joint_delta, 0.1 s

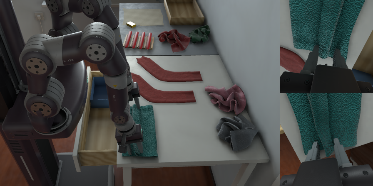R joints 1 9 55 112 1 -10 -92, 348 -194 161, 24 -1 -97, 97 -1 24, 36. L joints -31 7 62 99 -80 8 20, 347 48 161, 24 1 -97, -97 0 -24, 36. Torso joints 670. Base. Camera 316 -795 1015, 5 74 -67, 100 -5 2

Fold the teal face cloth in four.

R502504493496495517503500 L507539443530515489480501 B500500500
